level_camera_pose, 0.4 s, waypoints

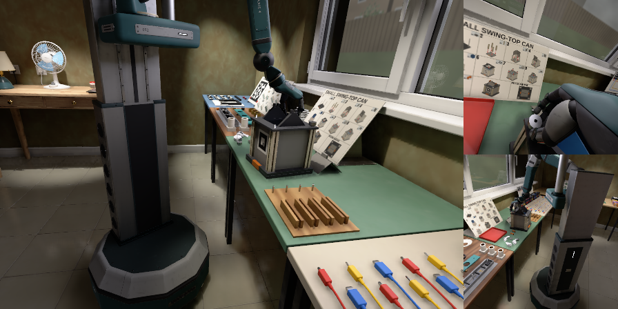R 250 191 983, 11 95 30, 94 0 -35, 23, tips 11 25 124, 23 66 125, 6 60 123. Base. Camera 1095, 2 36 93, 100 -5 0
R562548496511595530594500465023t500500500i500500500m500500500 B500500500

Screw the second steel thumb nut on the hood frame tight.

R563548496511595530594500465036t505496500i500505500m501512503
